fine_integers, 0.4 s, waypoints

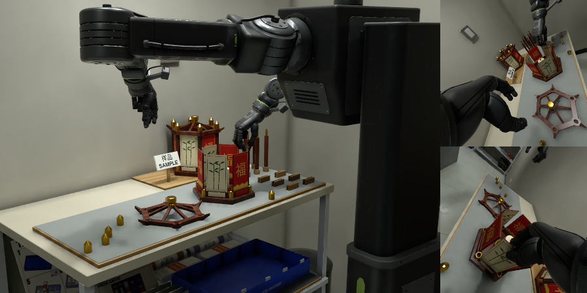R 495 -81 159, 3 -1 -100, 30 95 0, 0, tips 14 36 103, 19 48 104, 4 48 102, -8 34 55, -18 33 50. L 450 275 285, 0 0 -100, -76 65 0, 43, tips 12 -11 104, 20 -67 105, 6 -67 105, -8 -34 55, -18 -33 50. Base. Camera -704 883 507, 79 -57 -22, -58 -81 0
49463,-8115,15897,4738,30746,-139,0,1391,3615,10327,1858,4845,10395,382,4762,10223,-830,3379,5526,-1823,3284,4998,44970,27494,28457,13070,-28564,83,4340,1217,-1134,10415,1966,-6729,10528,554,-6740,10479,-818,-3376,5539,-1809,-3263,5011,0,0,0

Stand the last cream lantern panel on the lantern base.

50199,-8426,14659,4788,31195,-8,0,1400,4737,9853,1770,4300,10187,400,4256,9971,-834,3405,5606,-1801,3213,4975,44974,27473,28456,13070,-28567,75,4318,1262,-1169,10410,1965,-6738,10528,557,-6743,10475,-819,-3376,5547,-1792,-3264,5018,5,2,2
